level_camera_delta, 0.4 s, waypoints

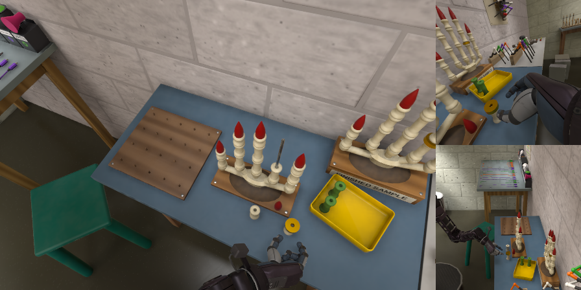R 106 611 107, 29 57 77, 93 0 -36, 17, tips 13 19 104, 13 60 105, 5 36 62, -9 33 56, -19 33 49. Base. Camera 672, -7 86 51, 100 8 0

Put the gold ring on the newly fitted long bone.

R513518535500500500506t500496500i500504500m500500500r500500500l500500499 B500500500
